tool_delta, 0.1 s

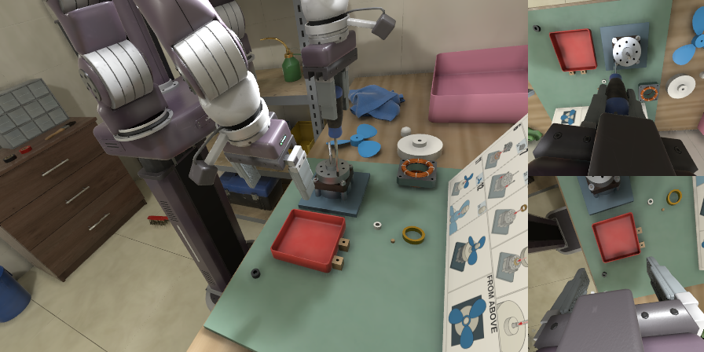R -44 282 370, 14 97 22, 84 0 -54, 94. L 81 237 509, 0 100 0, 68 0 73, 30. Base. Camera 497, -14 57 81, 97 24 0

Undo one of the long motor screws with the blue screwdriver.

R500500500500500500500 L500500500500500500470 B500500500
